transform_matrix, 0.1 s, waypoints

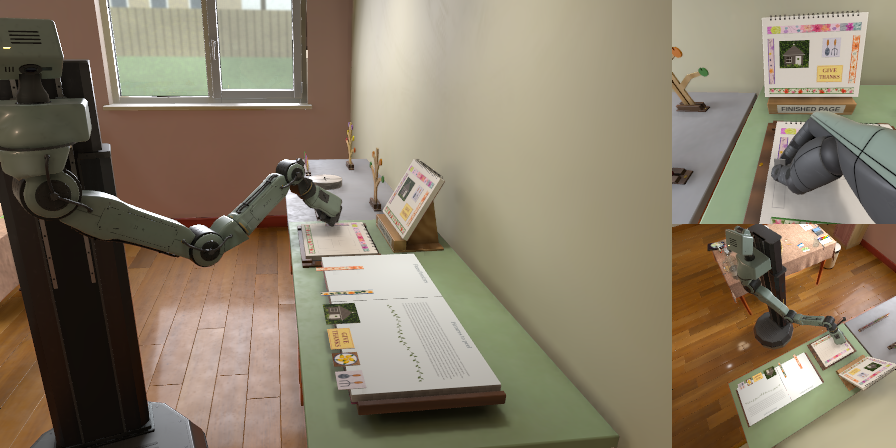R -184 769 8, -55 16 -82, 48 86 -16, 0, tips 25 50 148, 22 66 150, 8 53 83, -14 50 73. Base. Camera 1277 164 559, -86 38 -34, 40 92 1
matrix: -0.682 0.477 -0.555 -0.184 0.476 0.865 0.158 0.769 0.555 -0.156 -0.817 0.008; gripper: 0.000; thumb: 0.025 0.050 0.148; index: 0.022 0.066 0.150; middle: 0.008 0.053 0.083; ring: -0.014 0.050 0.073
base: 0.000 0.000 0.000

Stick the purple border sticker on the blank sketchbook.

matrix: -0.689 0.478 -0.545 -0.186 0.489 0.861 0.137 0.768 0.535 -0.172 -0.827 -0.006; thumb: 0.019 0.049 0.148; index: 0.022 0.060 0.149; middle: 0.008 0.053 0.084; ring: -0.014 0.049 0.074
